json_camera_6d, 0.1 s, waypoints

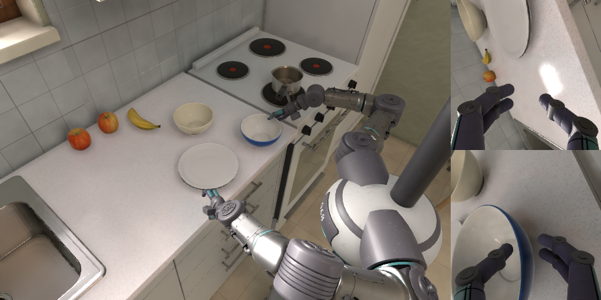R 172 -115 1146, -72 38 59, 63 -2 78, 23, tips 0 -18 96, 8 17 97, -8 17 97. L -47 134 824, -42 -8 91, 2 100 9, 23, tips 0 18 96, 8 -16 96, -8 -16 96. Camera 812, -1 -69 -72
{"right": {"position": [0.172, -0.115, 1.146], "rotation": [-0.304, -0.926, 0.223, 0.626, -0.017, 0.779], "gripper": 0.023, "thumb": [0.000, -0.018, 0.096], "index": [0.008, 0.017, 0.097], "middle": [-0.008, 0.017, 0.097]}, "left": {"position": [-0.047, 0.134, 0.824], "rotation": [0.908, -0.061, 0.414, 0.024, 0.995, 0.094], "gripper": 0.023, "thumb": [0.000, 0.018, 0.096], "index": [0.008, -0.016, 0.096], "middle": [-0.008, -0.016, 0.096]}}

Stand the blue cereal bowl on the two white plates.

{"right": {"position": [0.172, -0.115, 1.146], "rotation": [-0.304, -0.926, 0.223, 0.627, -0.018, 0.779], "gripper": 0.019, "thumb": [0.000, -0.014, 0.096], "index": [0.008, 0.014, 0.097], "middle": [-0.008, 0.014, 0.097]}, "left": {"position": [-0.047, 0.134, 0.824], "rotation": [0.908, -0.061, 0.414, 0.024, 0.995, 0.094], "gripper": 0.023, "thumb": [0.000, 0.018, 0.096], "index": [0.008, -0.016, 0.097], "middle": [-0.008, -0.016, 0.096]}}
